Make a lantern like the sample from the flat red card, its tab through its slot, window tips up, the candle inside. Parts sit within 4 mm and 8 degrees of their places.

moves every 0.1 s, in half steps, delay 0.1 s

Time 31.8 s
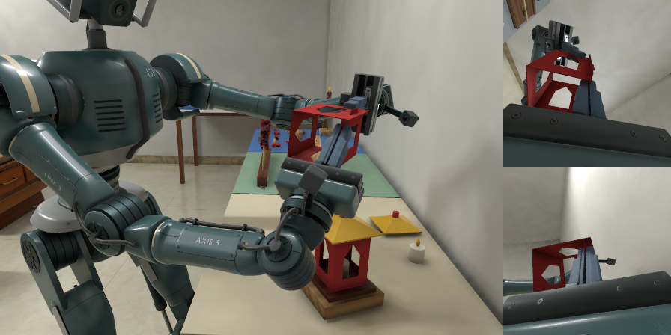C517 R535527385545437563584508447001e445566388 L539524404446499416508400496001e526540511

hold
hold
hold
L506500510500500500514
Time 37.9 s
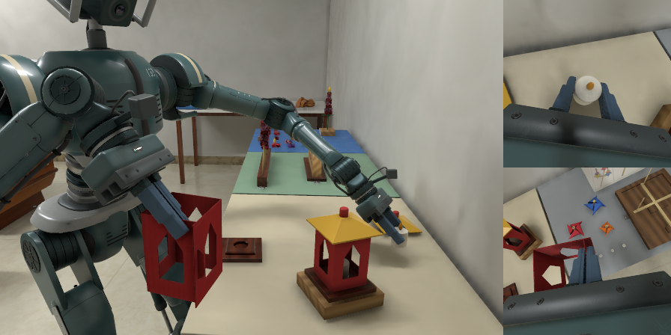C517 R478553354561576479468500405001e389558348 L588611452557568454437501422037e519543540

L390498512500532500500
L387498512501532502500
L385500513501532502500e477476551
L387500514500532500500e476476546
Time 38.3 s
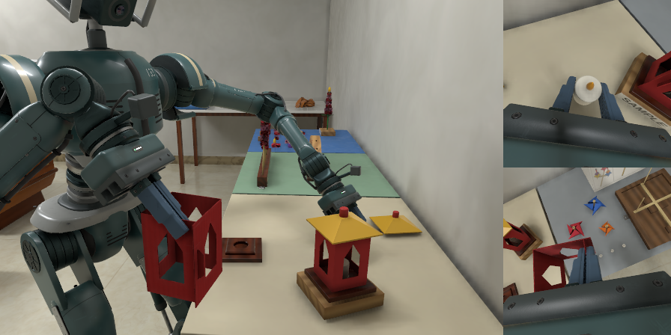C517 R478553354561576479468500405001e389558348 L566610455546568443423500437037e515541551

L388498513500532500500e475480542
L385500513501532502500e475482539
L387500514501532502500e477480535
L388500516500532500500
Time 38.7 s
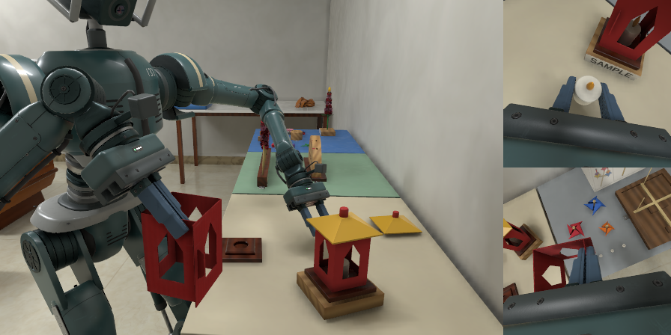C517 R478553354561576479468500405001e389558348 L542610458532568434410500457037e509536560

L388500516498532501500
L387504514498532501500
L388504513500532500500
L392504515501532502500
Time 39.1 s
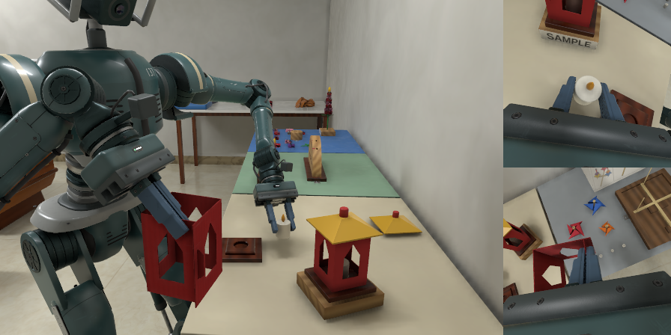C517 R478553354561576479468500405001e389558348 L514610462513568428402500482037e504533567

L398508515501528502500
L424518512500520500500
L454524507500512500500
L479516502
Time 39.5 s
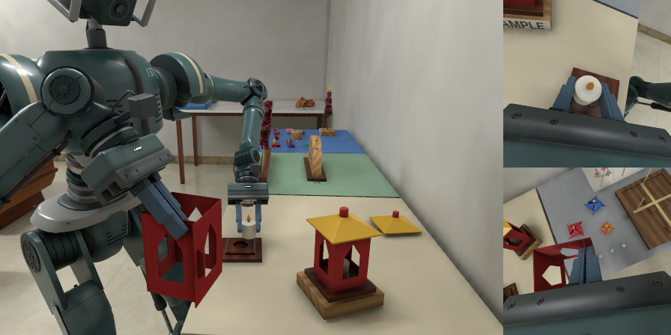C517 R478553354561576479468500405001e389558348 L495612465500568427400500500037e502534569

hold
hold
hold
L499502498
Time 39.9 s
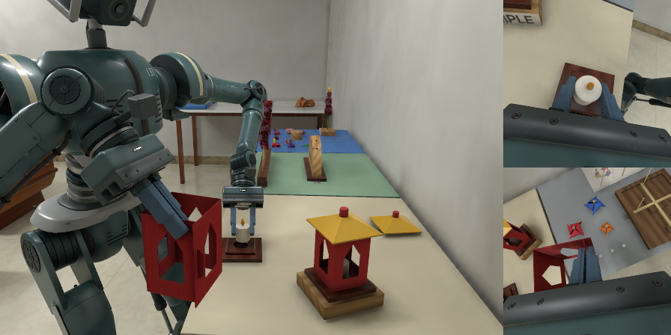C517 R478553354561576479468500405001e389558348 L493613465499568427400500501037e502534568

L496504495
L496504493
L496502493500498503500e496514501
L496504495e493516501
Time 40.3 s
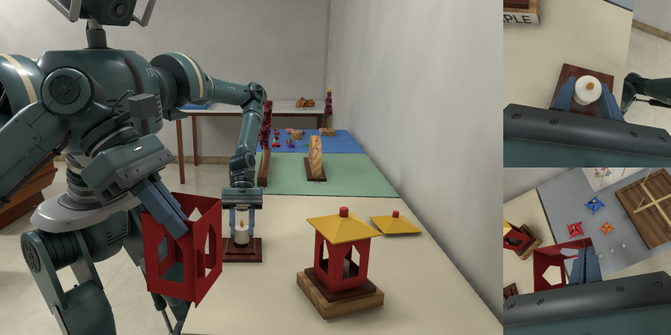C517 R478553354561576479468500405001e389558348 L492614464499568427400499501037e502536568

L496508495
L499508496
L499510498
L500510500
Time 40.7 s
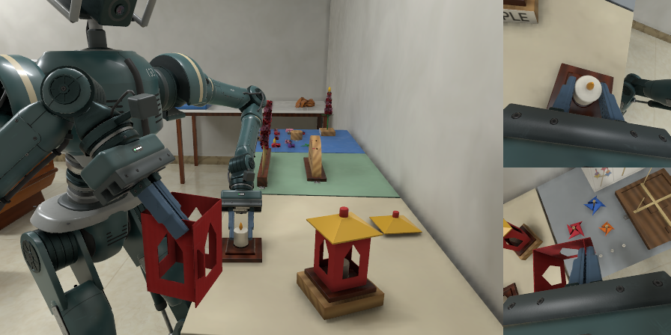C517 R478553354561576479468500405001e389558348 L492616463499568427400498500037e501539568

L500510500
L500508500e494510502
L501510502
L500512500
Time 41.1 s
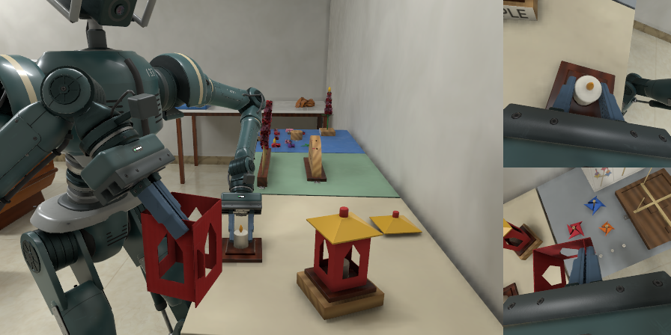C517 R478553354561576479468500405001e389558348 L492618463498568427400498500037e501540568

L500510500
L500508500
L500500500
hold
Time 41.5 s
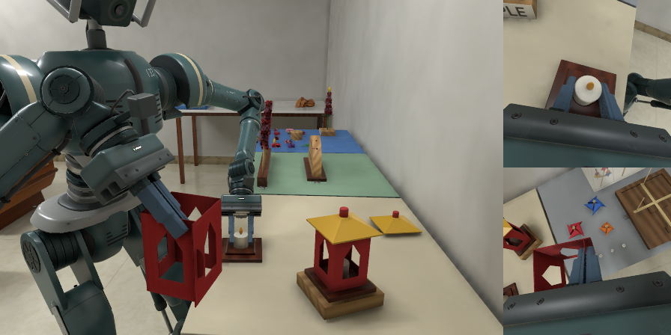C517 R478553354561576479468500405001e389558348 L492619463499568426400499500037e500542568

hold
hold
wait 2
L500500500500500500511
hold
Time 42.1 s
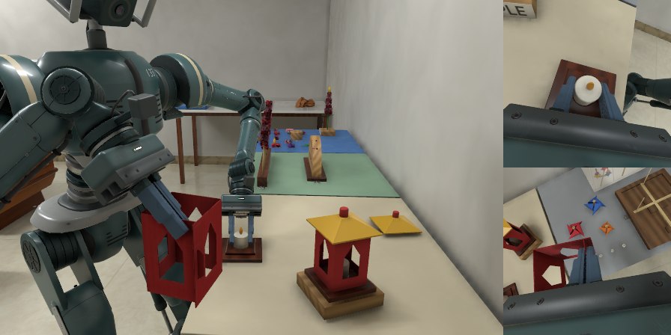C517 R478553354561576479468500405001e389558348 L492619463499568427400498500037e500542568

hold
hold
L505496506500500500522
L517486520
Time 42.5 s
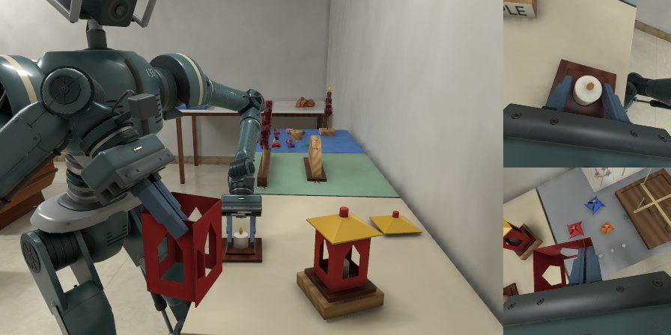C517 R478553354561576479468500405001e389558348 L492619463498568427400498500052e500541568

L527476532
L532472538
L537470537499498498500
L548462532499494498500
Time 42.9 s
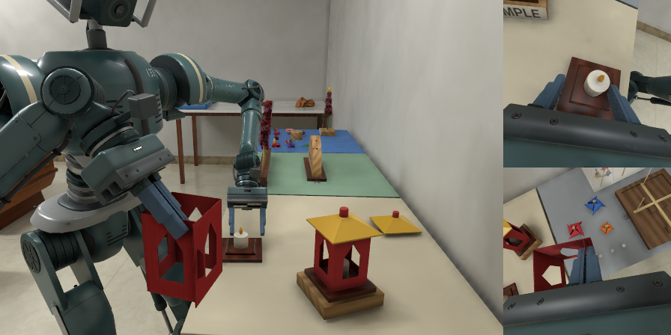C517 R478553354561576479468500405001e389558348 L497614469498568427400498501070e499532571

L566452525499486498500
L579444520499482498500
L584438516500478500500
L581432510500476500500
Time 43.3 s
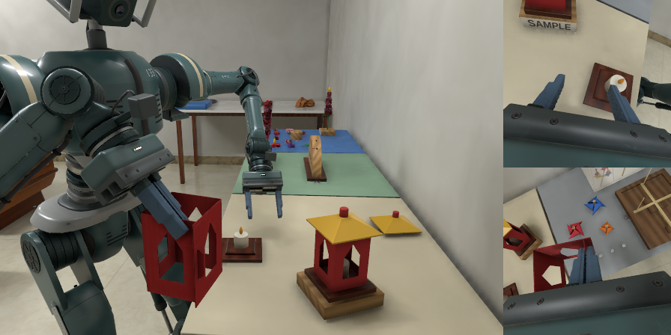C517 R478553354561576479468500405001e389558348 L510604475505568427400499492070e495522576

L581428503499474498500
L579426491499472498500
L574430477498470501500
L567432459498468501500
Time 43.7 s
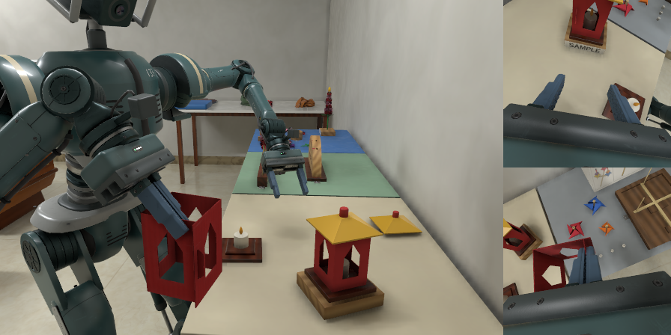C517 R478553354561576479468500405001e389558348 L528589476520568429404500473070e491517577

L556438439500468500500
L542442428500466500500
L525448424499466498500
L513456432499470498500
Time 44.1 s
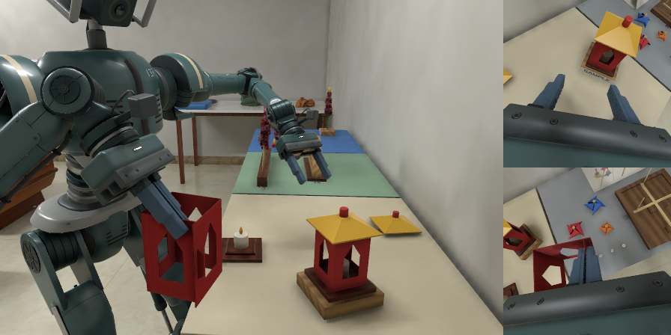C517 R478553354561576479468500405001e389558348 L541575464537568436414500450070e501525571

L507466450500476500500
L504478468500482500500e534516456
L501492486
L500500497
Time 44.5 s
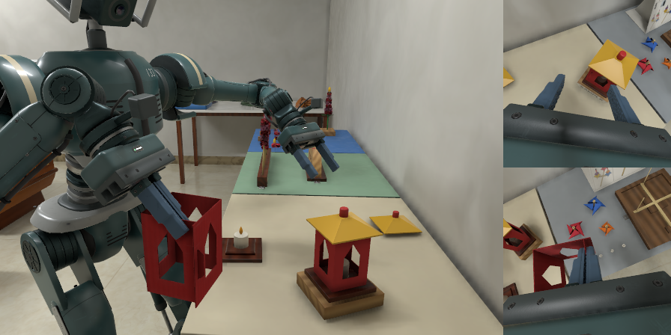C517 R478553354561576479468500405001e389558348 L543567452549567444425500434070e511532559

hold
hold
hold
hold
B500500508
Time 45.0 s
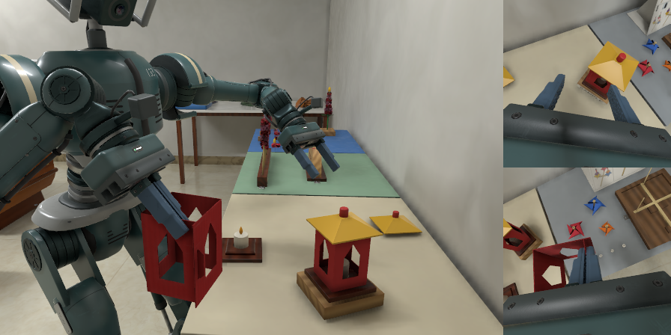C517 R478553354561576479468500405001e389558348 L543567452549567444425500434070e512532558

B500501524
B500501542
B500501554
B500502560
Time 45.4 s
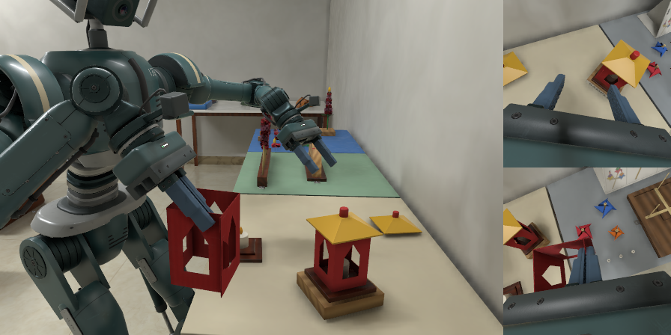C517 R488553361563576485477500403001e397558347 L545567464554567449431500427070e506532565

B500502557
B500501547
B500501532
B500500514
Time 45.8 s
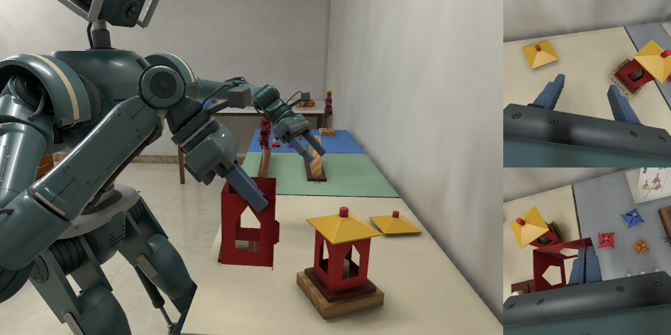C517 R506553377564577495493500400001e422558348 L544567487562567459444500417070e486532583

hold
hold
hold
hold
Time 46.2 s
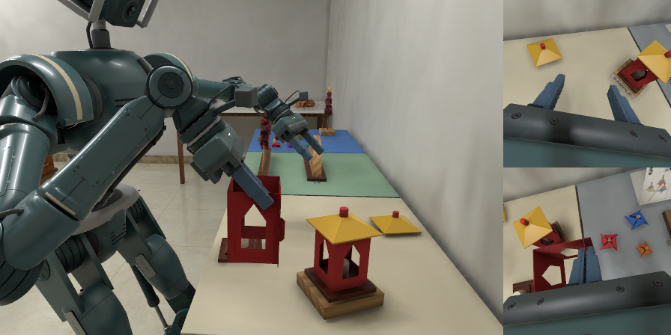C517 R506553377564576496493500400001e422558347 L544567488562567459445500417070e486532583

R500504518500490500500 L524510506500496500480
R497510539500478500500 L549524511500490500500
R496518564500466500500 L572536518500484500500
R496522582500456500500 L589542525500480500500
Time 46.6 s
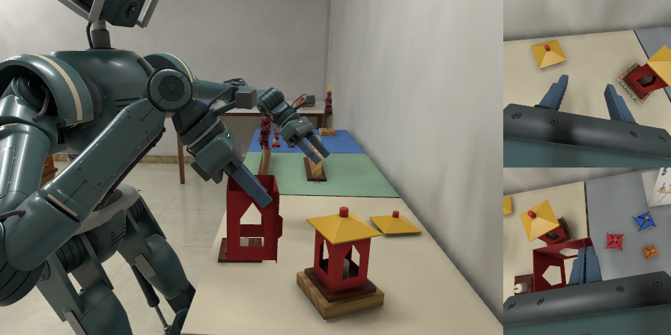C517 R506555385564576505509499400001e422560348 L554571490565567463451500413051e488535580

R493526595500450500500 L596546527498480501500
R493526600502446499500 L598548527500480503500
R491526601503444500500 L598548527500480500500
R489528601501442502500 L598548527500478500500e530522459
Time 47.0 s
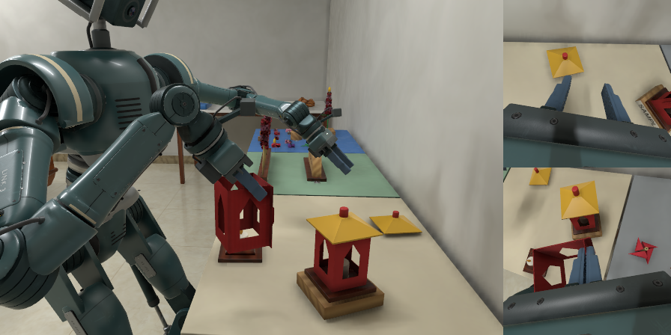C517 R504561406557576530547500412001e425564352 L575582496569568473464500407050e494541573

R487526600500444500500 L596546527500478500500e532520452
R487526600502444499500e537524534 L596546527500480500500e533522446
R487528600503444500500e542524540 L587560523500482500500
R487528600501444502500 L577568516500484500500
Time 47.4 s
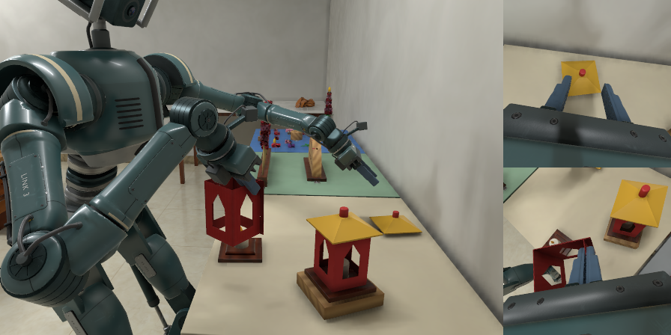C517 R501566426542576550576500435001e431567357 L593592501571568483477500403050e499544565

R488526597500444500500 L550562507
R486526595502444499500 L525550502
R486524585502450499500 L510528502
R486520577500456500500
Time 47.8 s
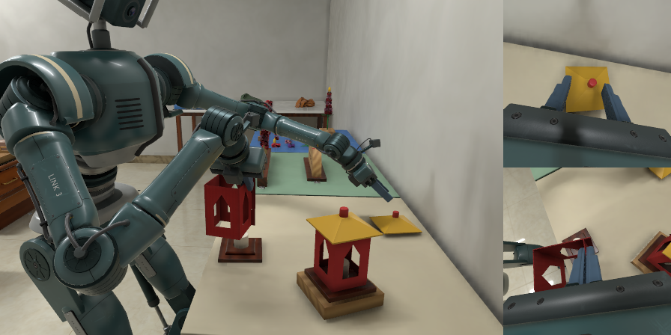C517 R498572447518576563596500472001e441571367 L602604502572569487482500402050e504550555

R489516559500466500500
R495510538500476500500
R497506518500488500500 L499500498500498500500
hold
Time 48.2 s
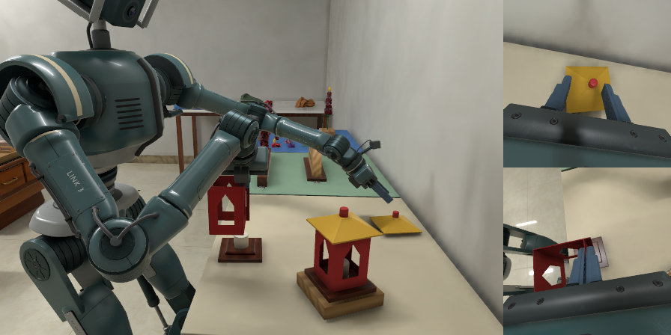C517 R496576459503576565600500496001e450571376 L603604502572568487482500402050e504550554

hold
hold
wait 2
R509502516
R520504536500498500500
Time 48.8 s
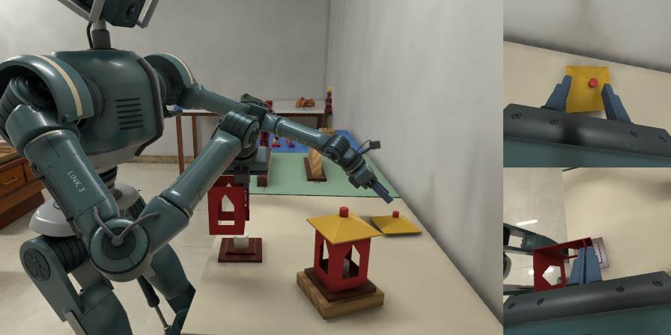C517 R496576459503576565600500495001e450571376 L602604502572568487483500402050e504551554

R525508552 L501500502
R528514558502498499500e526504549
R523530546
R515546530
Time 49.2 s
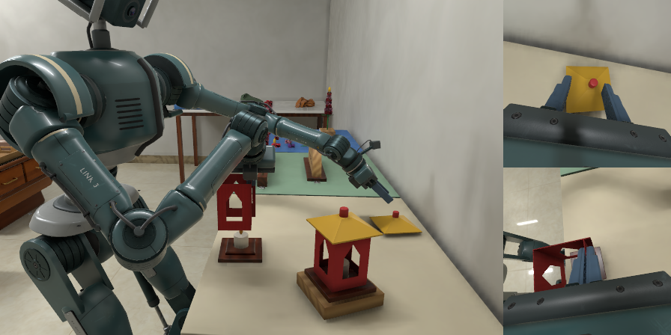C517 R501578469502576566600500497001e455571384 L603604502572568487483500401050e504550554

R507556515
R503558503
R502552499
R500540500
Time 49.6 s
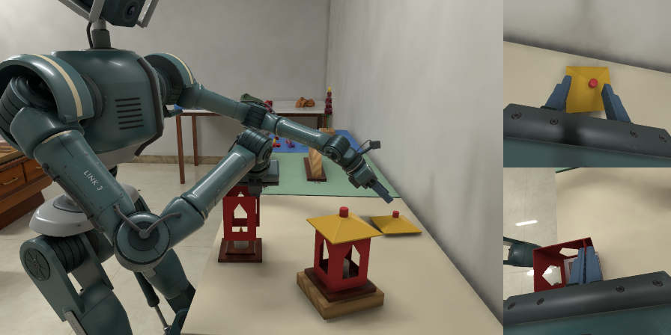C517 R503589473502575566600500497001e453575387 L603604502572568487483500402050e504550554

R500522500
hold
hold
hold
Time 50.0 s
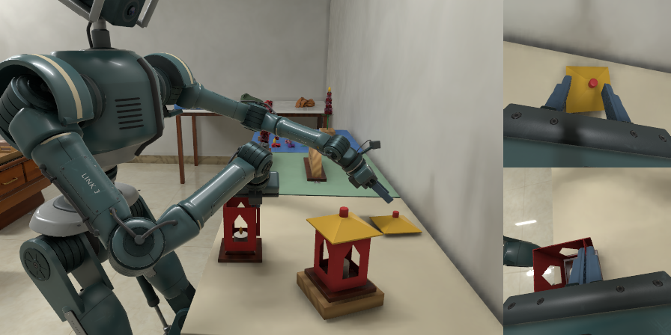C517 R503595473502575566600500497001e451576387 L603604502572568487483500402050e504550554

R500502500
R500506500
R500510500
R500510500
R500510500501500502500
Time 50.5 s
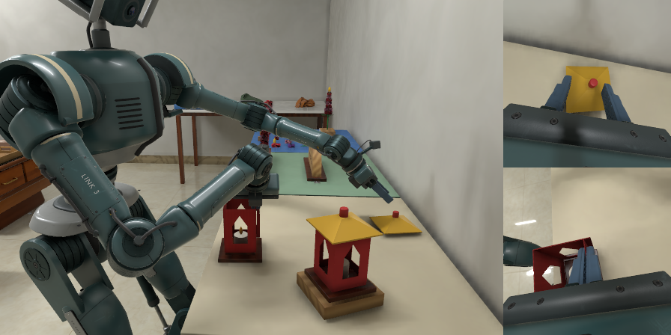C517 R503596473502576565600500497001e451577387 L603604502572568487483500402050e504550554

R498512501
R500514503
R501510502
R500500500500500500500
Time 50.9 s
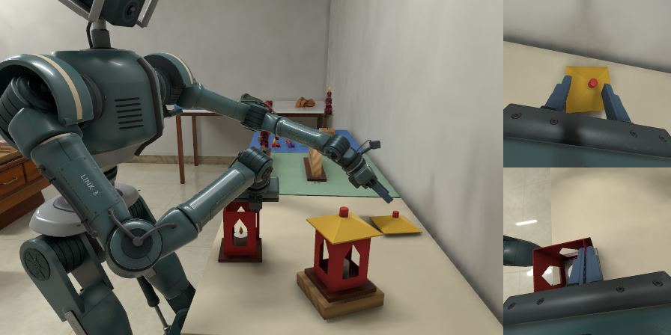C517 R503598473502575566600500497001e450577387 L603604502572568487483500402050e504550554

hold
hold
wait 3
R500500500500500500513
hold
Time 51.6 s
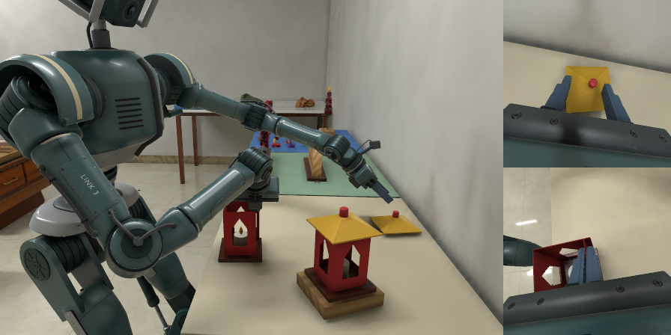C517 R503597473502575566600500497001e450577387 L603604502572568487483500402050e504550554

hold
hold
R500494497500500500516
R500474487
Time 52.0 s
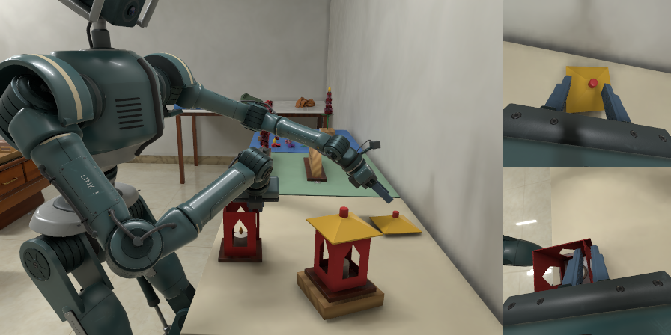C517 R503598473502575566600500497014e450577387 L603604502572568487483500402050e504550554

R499454474
R499440467
R499434464
R498440470
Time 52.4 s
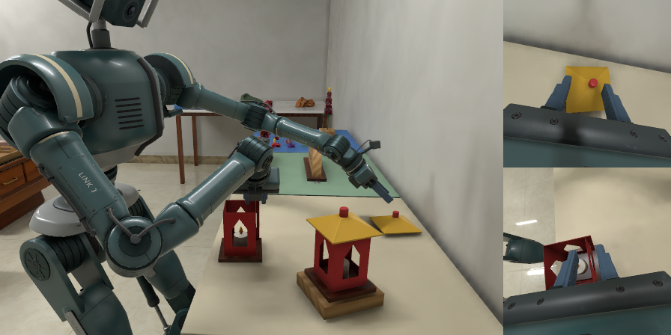C517 R503587467502575566600500497030e452572382 L603604502572568487483500402050e504550554

R499454477
R498476488
hold
hold
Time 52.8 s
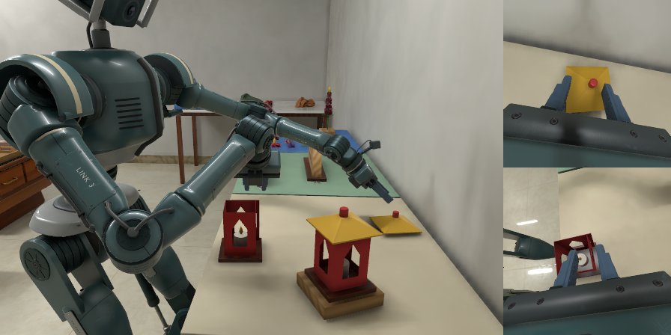C517 R503579463502575566600500497030e453570379 L603604502572568487483500402050e504550554

L506514492500500500480
L513528484
L517536480
L518534485
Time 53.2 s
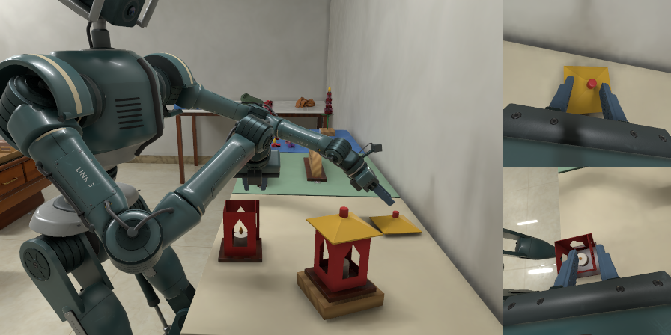C517 R503579463502575566600500497030e453570379 L604607500572568487483500402038e504552551

L514528488
L512522493
L512518495
L512516498
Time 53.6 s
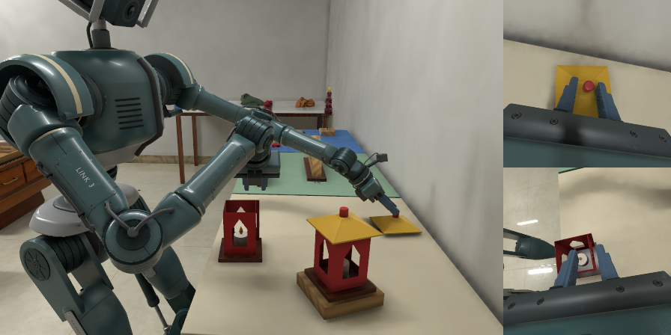C517 R503579463502575566600500497030e453570379 L608614497572568487482500402030e506555542

L507510499
hold
hold
L501500502500498500482
